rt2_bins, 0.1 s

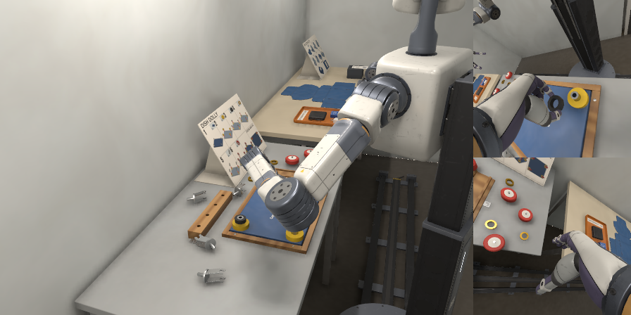R 428 -425 186, -24 0 -97, 97 2 -24, 96, tips 15 -12 123, 21 106 124, 4 106 125, -13 107 122, -28 104 102. L 309 256 101, 1 0 -100, 45 89 0, 19, tips 15 -24 124, 15 -70 125, 6 -45 62, -10 -43 56, -22 -41 51. Base. Camera -350 1171 847, 62 -65 -44, -74 -68 -4

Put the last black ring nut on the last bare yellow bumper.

0 128 128 128 128 128 128 0 128 128 128 128 128 128 128 128 128 128 128 128 128 128 128 122 125 127 128 128 120 246 128 128 128 128 128 128 128 128 128 128 128 128 128 128 128 128 128 128
